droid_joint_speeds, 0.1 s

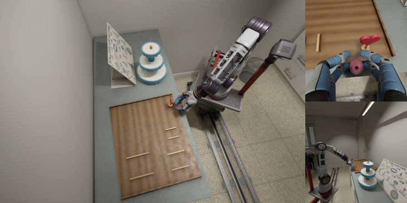R joints 22 -5 132 -49 30 167, 700 -255 55, 30 -53 -79, -87 -50 0, 23, tips 18 -21 146, 18 18 145, -18 25 147, -18 -24 147. Torso joints 207. Base. Camera 1236 -211 1001, -46 -20 -87, -39 92 -1

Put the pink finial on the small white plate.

[0.02, -0.10, -0.11, 0.25, 0.13, -0.31, 0.77, 0.000, 0.000, 0.000, 0.000, 0.000, 0.000, 0.000, 0.000, 0.000, 0.000, 0.000, 0.000, 0.000, 0.000, 0.000, 0.00]
